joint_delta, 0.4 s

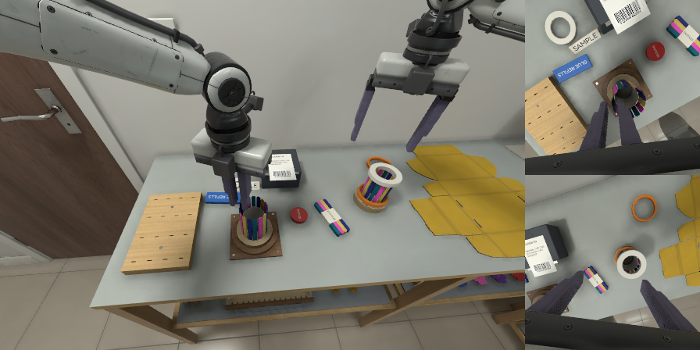R joints 113 51 -100 85 -76 99 -119, 501 -319 1047, 0 0 -100, -45 -89 0, 108. L joints 126 6 -126 95 127 -61 43, 430 13 956, 1 -1 -100, -42 -91 0, 18. Torso joints 351. Base. Camera 150 -8 1321, 69 -7 -72, -11 -99 0

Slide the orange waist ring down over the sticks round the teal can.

R486510495491475479478500 L517515517495512468489500 B500500500
